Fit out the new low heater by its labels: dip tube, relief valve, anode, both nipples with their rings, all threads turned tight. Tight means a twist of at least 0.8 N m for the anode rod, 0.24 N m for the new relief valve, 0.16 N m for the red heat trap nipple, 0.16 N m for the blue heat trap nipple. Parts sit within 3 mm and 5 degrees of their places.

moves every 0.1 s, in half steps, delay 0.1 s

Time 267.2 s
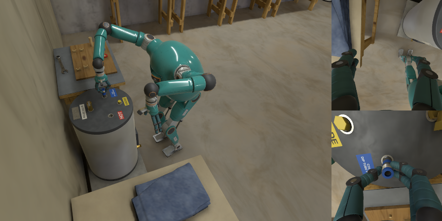C547 R394786568500600500400500492015t500484644i512515645m488516646e399699637 L487743458500600500448500586126t500575645i512426647m488426647e558689479

R498498499500616500500e509480488
R498498499498616499500
R498498499498616499500
R498498499500608500500t500521490i500484493m500483493e511480489
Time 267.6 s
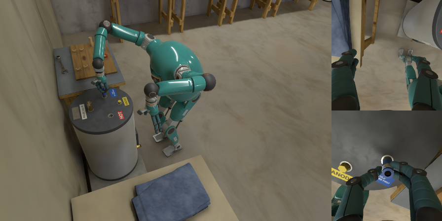C547 R394786567500600500431500572015t500484644i512515646m488516646e400696635 L487743458500600500448500586126t500575645i512426647m488426647e558689479

R498496499500566500500t500507497i500494498m500494498
R500496500500522500500t500499500i500501500m500501500
Rt500498500i500502500m500502500
Rt500497500i500503500m500503500
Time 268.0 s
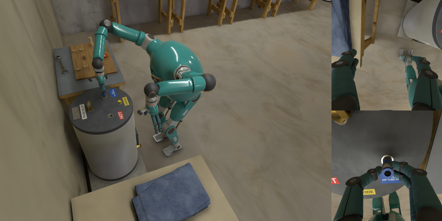C547 R394786567500600500465500594019t500481645i512517646m488518646e401694634 L487743458500600500448500586126t500575645i512426647m488426647e558689479

Rt500497500i500504500m500504500
Rt500495500i500505500m500505500
hold
Ri500503500
